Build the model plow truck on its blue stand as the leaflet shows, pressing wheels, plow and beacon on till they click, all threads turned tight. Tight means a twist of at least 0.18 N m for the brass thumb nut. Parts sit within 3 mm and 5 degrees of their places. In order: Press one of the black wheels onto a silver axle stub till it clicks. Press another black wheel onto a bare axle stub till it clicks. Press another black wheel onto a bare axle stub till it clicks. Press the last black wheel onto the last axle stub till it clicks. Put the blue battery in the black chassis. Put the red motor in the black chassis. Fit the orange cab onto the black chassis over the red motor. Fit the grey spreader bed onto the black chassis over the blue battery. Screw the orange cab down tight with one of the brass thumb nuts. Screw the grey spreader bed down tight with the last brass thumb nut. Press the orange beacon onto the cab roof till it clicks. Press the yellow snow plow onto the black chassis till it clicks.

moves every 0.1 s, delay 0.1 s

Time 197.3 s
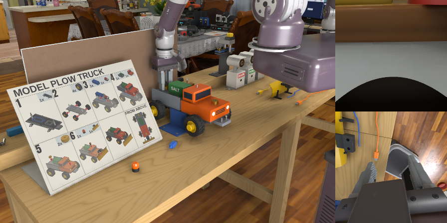C524 R665596566500600500591500458065e663473543 L498608543500600499593500537023e527499506

L501499499500549500500
L500499499499549500500
L500499499499549500500
L500499499500549500500
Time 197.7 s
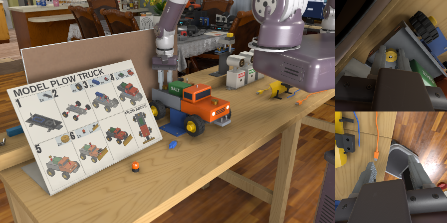C524 R665596566500600500591500458065e663473543 L498608543500600499593499464023e527499506

L500499499500549500500
L500499499500549500500
L500499499500546500500
L500499499500529500500
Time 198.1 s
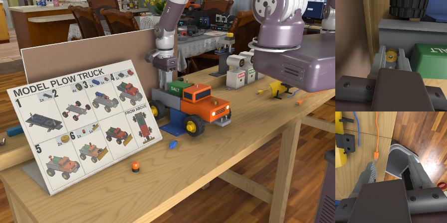C524 R665596566500600500591500458065e663473543 L498608542501600499546499411023e527499506

L500499499500511500500
hold
hold
L500499499500502500511
